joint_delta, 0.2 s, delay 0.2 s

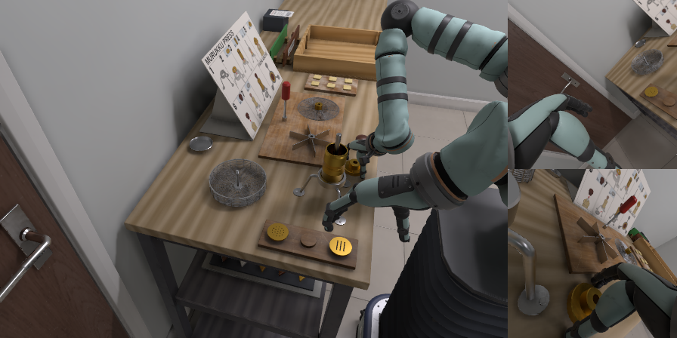R joints 103 50 -124 131 -158 99 -47, 385 -220 13, 0 0 -100, 65 -76 0, 75, tips 13 -4 105, 18 83 105, 4 83 105. L joints 102 103 -61 139 120 -94 92, 381 260 319, 0 0 -100, -100 0 0, 81, tips 13 10 103, 18 -89 104, 3 -90 105. Torso joints 233. Base. Camera 440 589 709, 22 -70 -68, -96 -28 -2

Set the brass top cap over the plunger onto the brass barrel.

R500504502500504496497490t500505500i500495500m500495500 B500500500
